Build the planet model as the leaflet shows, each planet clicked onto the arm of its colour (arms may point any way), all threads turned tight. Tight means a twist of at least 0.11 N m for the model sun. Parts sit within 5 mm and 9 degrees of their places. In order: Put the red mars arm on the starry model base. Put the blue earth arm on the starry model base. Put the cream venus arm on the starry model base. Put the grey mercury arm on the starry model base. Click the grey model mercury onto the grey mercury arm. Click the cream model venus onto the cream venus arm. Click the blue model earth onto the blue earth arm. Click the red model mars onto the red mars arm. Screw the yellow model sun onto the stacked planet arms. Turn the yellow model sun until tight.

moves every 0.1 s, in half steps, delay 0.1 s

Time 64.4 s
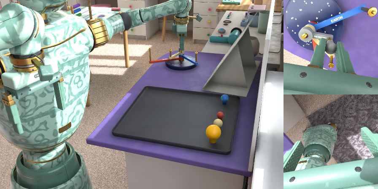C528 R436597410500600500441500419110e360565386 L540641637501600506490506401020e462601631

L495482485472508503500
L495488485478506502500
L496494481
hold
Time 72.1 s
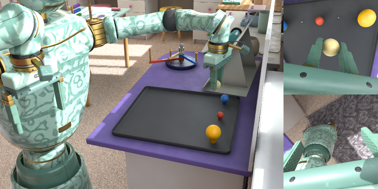C528 R436597410500600500441500419110e360565386 L556629507501600500437501422030e516582567

L471490612502504500500
L469494611
L469494611502502502500
L468494613502504500500
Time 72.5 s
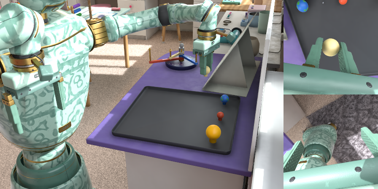C528 R436597410500600500441500419110e360565386 L551626530502600500436501424030e509583589

L467494611
L467494611502504502500
L467492611502504502500
L468492613
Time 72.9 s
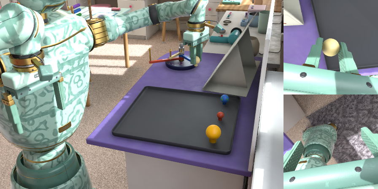C528 R436597410500600500441500419110e360565386 L545626554502600500434501425030e497587608

L468492613502502500500
L467494611502504500500
L466494613
L466494613500502500500
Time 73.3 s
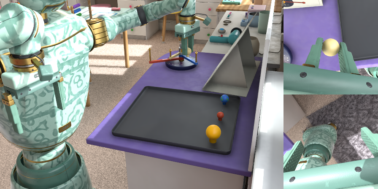C528 R436597410500600500441500419110e360565386 L539625581503600501432502427030e478593624

L468494613500502500500
L468496613502504500500e460500518
L468496613e464492514
L468496613500502500500e473496509
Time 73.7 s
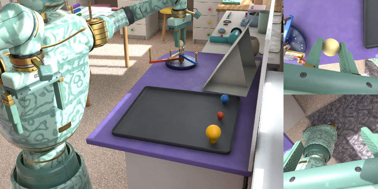C528 R436597410500600500441500419110e360565386 L534625602503600501430503429030e465593630

L468496613500502498500e485504505
L472510600500504498500
L478530576
L485544551500502498500
